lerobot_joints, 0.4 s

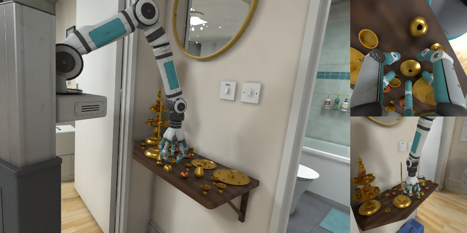R joints 33 45 113 0 22 -98, 452 -252 29, 0 0 -100, 42 91 0, 70, tips 0 -43 147, 41 -13 147, 25 35 147, -25 34 147, -41 -13 147. Torso joints 732. Base. Camera -397 -694 384, 87 46 -16, 48 -87 9
{"j1.pos": 32.9, "j2.pos": 45.0, "j3.pos": 112.9, "j4.pos": 0.2, "j5.pos": 22.1, "j6.pos": -97.9, "grip.pos": 44, "thumb_x.pos": 0.0, "thumb_y.pos": -43.1, "thumb_z.pos": 146.8, "index_x.pos": 41.2, "index_y.pos": -13.2, "index_z.pos": 146.9, "middle_x.pos": 25.2, "middle_y.pos": 34.5, "middle_z.pos": 146.8, "ring_x.pos": -25.3, "ring_y.pos": 34.4, "ring_z.pos": 146.8, "little_x.pos": -40.8, "little_y.pos": -13.4, "little_z.pos": 146.5, "t1.pos": 732.1, "forward.pos": 0.0, "left.pos": 0.0, "turn_left.pos": 0.0}

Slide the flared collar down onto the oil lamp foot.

{"j1.pos": 32.8, "j2.pos": 47.9, "j3.pos": 111.6, "j4.pos": 0.1, "j5.pos": 20.5, "j6.pos": -97.3, "grip.pos": 44, "thumb_x.pos": 0.0, "thumb_y.pos": -43.2, "thumb_z.pos": 146.8, "index_x.pos": 41.3, "index_y.pos": -13.4, "index_z.pos": 146.8, "middle_x.pos": 25.4, "middle_y.pos": 34.6, "middle_z.pos": 146.8, "ring_x.pos": -24.8, "ring_y.pos": 33.9, "ring_z.pos": 146.9, "little_x.pos": -40.8, "little_y.pos": -13.5, "little_z.pos": 146.5, "t1.pos": 731.9, "forward.pos": 0.0, "left.pos": 0.0, "turn_left.pos": 0.0}
